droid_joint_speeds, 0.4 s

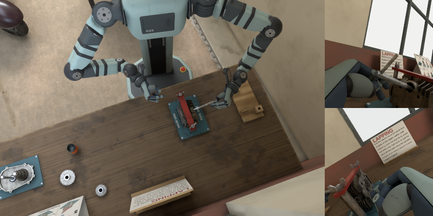R joints 50 45 57 131 -67 25 -70, 377 -12 101, 28 94 -17, 96 -29 -1, 0, tips 17 37 67, 15 40 104, 5 37 62, -8 34 55. L joints 87 63 25 104 -65 -12 -45, 454 205 107, 21 -93 -30, -91 -7 -41, 0, tips 12 -52 97, 19 -36 103, 4 -25 95, -9 -37 46. Torso joints 771. Base. Camera 834 -46 1335, -31 2 -95, 13 99 -2

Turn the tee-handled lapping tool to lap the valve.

[0.00, 0.00, 0.00, 0.00, 0.00, 0.00, 0.00, 1.00, 0.000, 0.000, 0.000, 0.000, 0.000, 0.000, 0.000, 0.000, 0.000, 0.000, 0.000, 0.000, 0.00, 0.00, 0.00, 0.01, 0.00, 0.00, -0.01, 1.00, 0.000, 0.000, 0.000, 0.000, 0.000, 0.000, 0.000, 0.000, 0.000, 0.000, 0.000, 0.000, 0.000, 0.000, 0.000, 0.000]
